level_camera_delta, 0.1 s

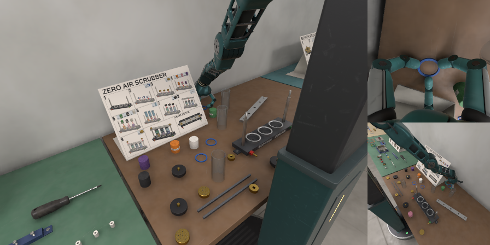R 67 536 986, 0 100 0, 55 0 -84, 41, tips 0 -29 137, 25 14 137, -25 15 137. Base. Camera 1336, -4 53 84, 100 8 0

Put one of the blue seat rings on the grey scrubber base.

R500496500500500500485t500504499i495497498m504497498
